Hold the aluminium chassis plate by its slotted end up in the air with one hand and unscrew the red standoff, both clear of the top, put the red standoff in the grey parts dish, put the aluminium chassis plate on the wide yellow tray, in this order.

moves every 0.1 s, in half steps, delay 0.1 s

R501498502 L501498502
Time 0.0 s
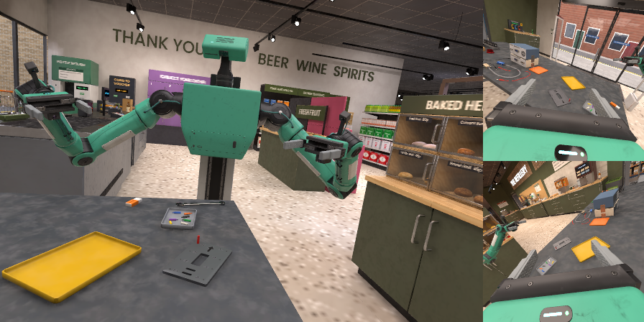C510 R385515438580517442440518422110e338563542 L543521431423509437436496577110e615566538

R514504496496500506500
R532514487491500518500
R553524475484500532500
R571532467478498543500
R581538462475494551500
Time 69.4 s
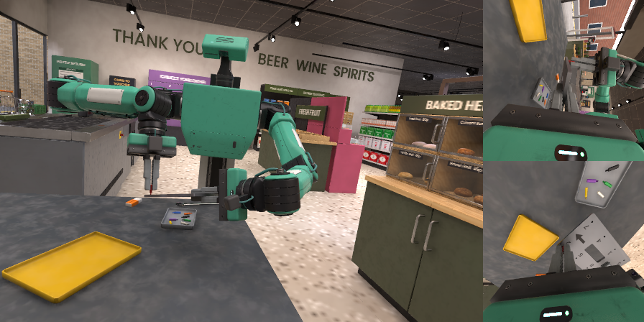C510 R452553413513594467578510561004e363503477 L478553409413525543488406531006e554545474

R498498501497478508500
R501498502499496503500
hold
R501498502500502500516
R501498502501508497500
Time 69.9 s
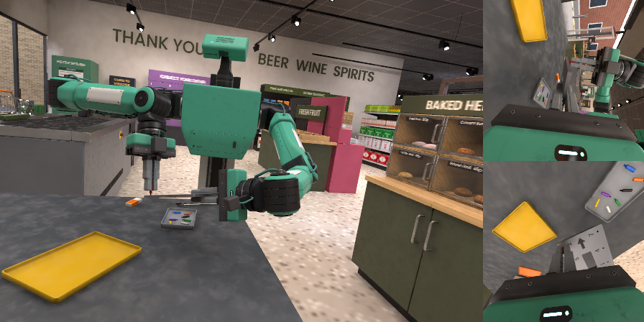C510 R452553413513594468572514568012e363503477 L478553409413526543488406531006e554545474

R501498502504520494500
R501496502507556481500
R502496504512592470500
R500498504514606465500
R501498502513608463500
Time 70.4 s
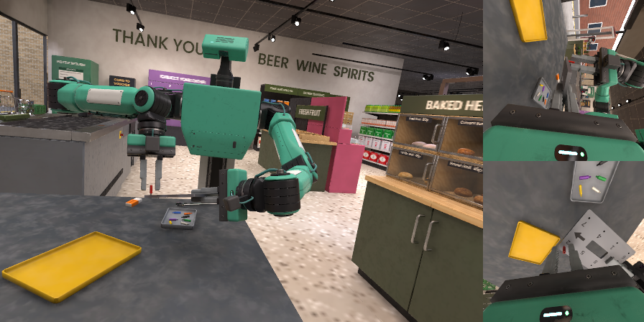C510 R451553413513594468599491514020e363506477 L478553409414526543488406531006e554545474

R501500502513610463500
R501498502513610463500
R502498504513608463500
R502498504513608463500
R501498502515610462500
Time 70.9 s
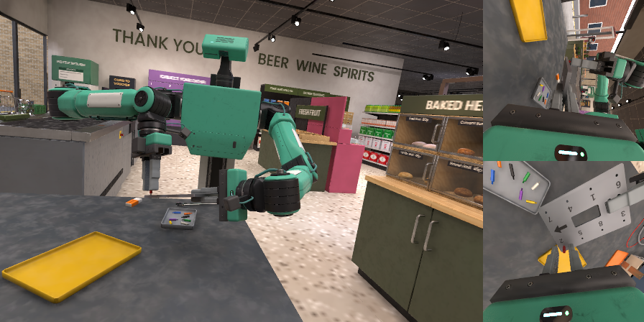C510 R451553413513594467553466423020e364512477 L478553409414526543488406531006e554545474

R503498501515610462500
R501498502514608465500
R502498504514608465500
R502498504513610463500
R501498502513610463500
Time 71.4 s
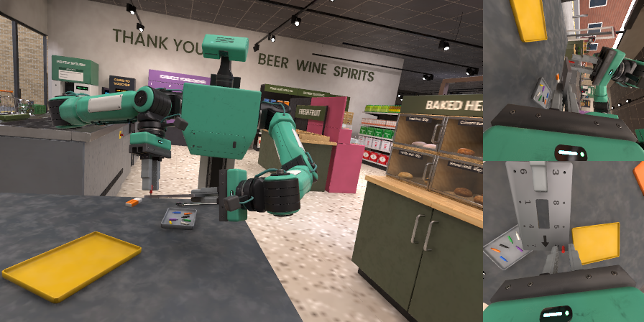C510 R451553413513594468449479417020e365518477 L478553409414526543488406531006e554545474

R501498502513610463500
R501498502513610463500
R502498504513608463500
R501498502514610465500
R503498501516610464500
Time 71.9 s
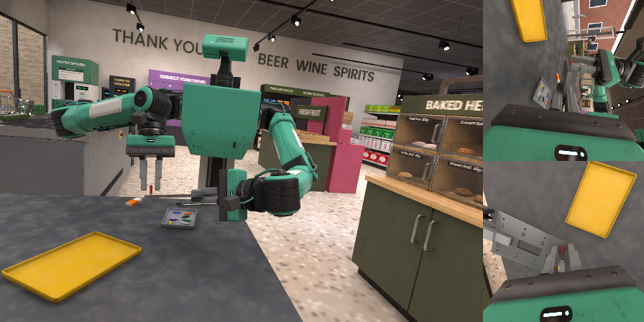C510 R451553413513594468401515504020e367526477 L478553409414526543488406531006e554545474

R503498501513608463500
R501498502513608463500
R502498504513610463500
R502498504514610465500e517524499
R501498502514608465500
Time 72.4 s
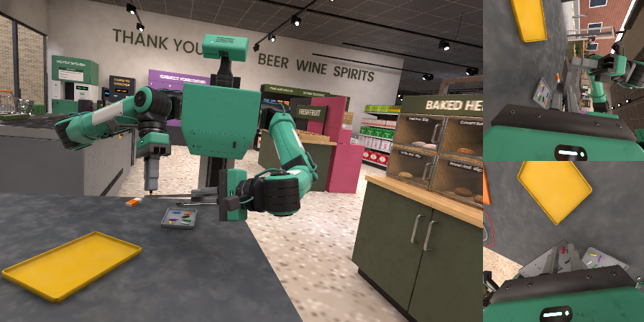C510 R452553413513594467464535586020e371534477 L478553409414526543488406531006e554545474

R501498502515608462500
R501498502514602465480
R501498502509564481500
R501498502502522495500
hold
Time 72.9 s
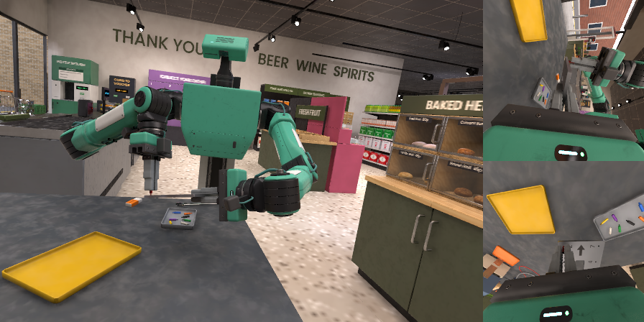C510 R451553413512594468536526590005e374540478 L478553409413526543488406531006e554545474

R502498504499492503500
R501498502494452516500
R501498502488410530500
R499498503486392535500
R499496503485390538500
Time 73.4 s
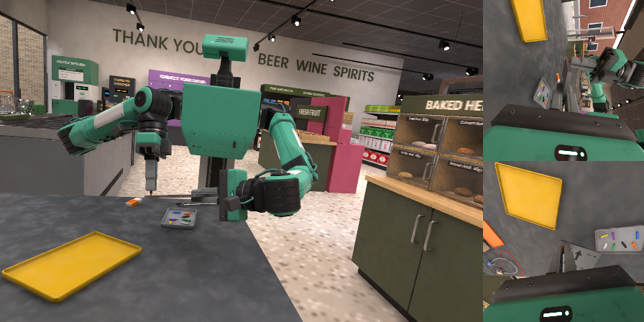C510 R452553413513594468478534591005e371535478 L478553409413526543488406531006e554545474

R501498502485390538500
R502498504485390538500
R499498503485390538500
R499498503487390537500
R499498503487390537500
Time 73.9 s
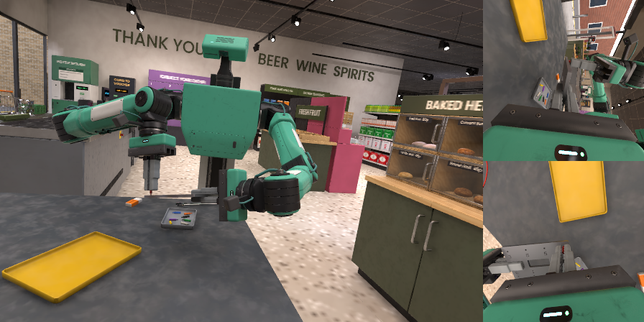C510 R451553413513594468403519516005e367526477 L478553409414526543488406531006e553545474

R501498502485390538500
R501498502485390538500
R501498502487390537500
R499496503487390537500
R499496503485390538500
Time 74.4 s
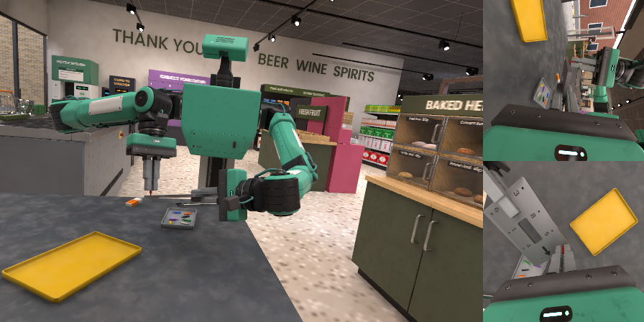C510 R452553413513594468439482423005e365519477 L478553409414526543488406531006e554545474

R499498503485388538500
R499498503485388538500
R499498503487390537500
R501498502485390538500
R501496502485390538500
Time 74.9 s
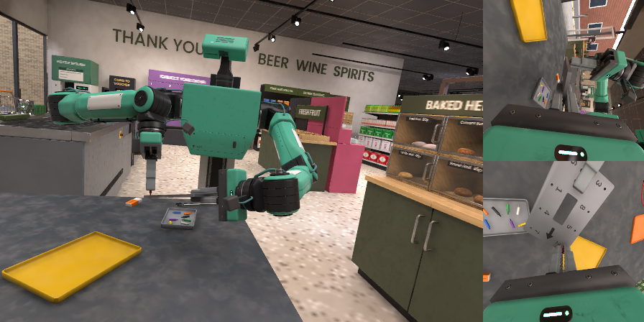C510 R451553413513594467544465417005e364513477 L478553409413526543488406531006e554545474

R500496504485390538500
R499494503485390538500
R499494503486390540500
R499494503486390540500
R500494504485390538500
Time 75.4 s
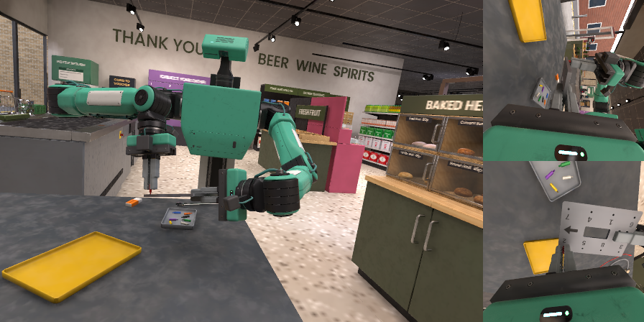C510 R451552413513594468599488506005e363507477 L478552409413525543488406531006e553545474

R500494504485390538500
R499494503486398535500e503478496
R499494503492436521500
R499494503497478508500
hold
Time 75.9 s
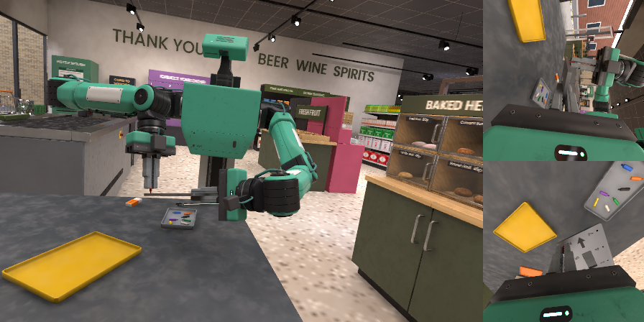C510 R451552413513594468571514569005e363503477 L478552409413524543489406531006e553545474

hold
R500496504502508499515
R500496504504522494500
R501500502507558481500
R502506499512592468500
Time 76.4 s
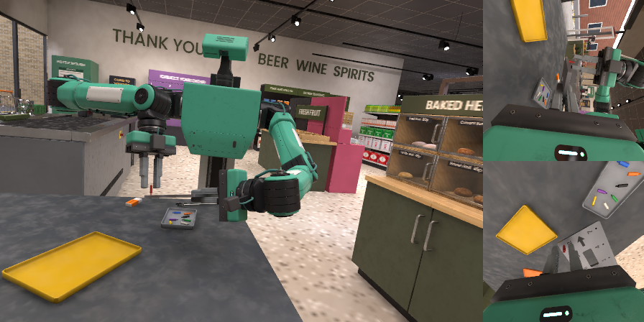C510 R451552413513594468585506552020e363504477 L478553409414526543488406531006e553545474

R502504499513606463500
R503500501513608463500
R504498503514608465500
R502498504516610464500
R501498502513610463500
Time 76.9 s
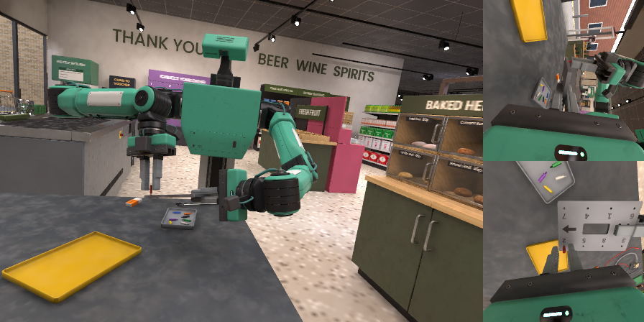C510 R451553413513594468584473453020e364510476 L478553409414526543488406531006e553545474

R501498502513610463500e505514497
R502498504513608463500
R501496502513608463500
R501498502513610463500
R502500504513610463500
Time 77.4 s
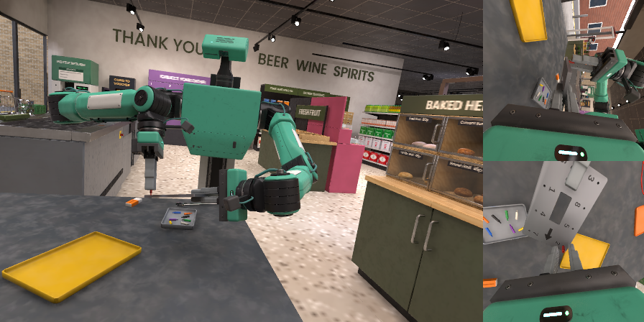C510 R451553413513594468490469405020e364515477 L478553409414526543488406531006e554545474

R502498504513610463500
R501498502515610462500
R503498501513608463500
R501498502514608465500
R501498502513610463500
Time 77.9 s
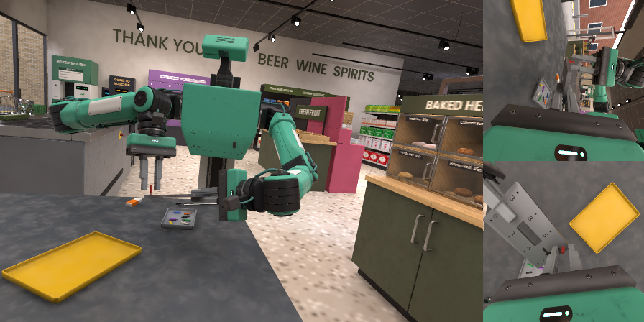C510 R451553413513594468407500462020e366522477 L478553409414526543488406531006e554545474

R501498502513610463500
R502498504513610463500
R502498504514610465500
R502498504516608464500
R501498502513608463500
